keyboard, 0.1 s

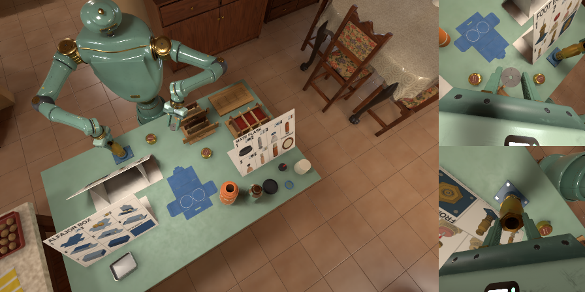R -604 1119 491, 0 100 1, 7 -1 100, 43. L -226 983 535, -25 83 -49, -90 -1 44, 41. Base. Camera 1303, 2 92 40, 100 -2 0

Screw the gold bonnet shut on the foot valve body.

R> q1 z23 L> x6
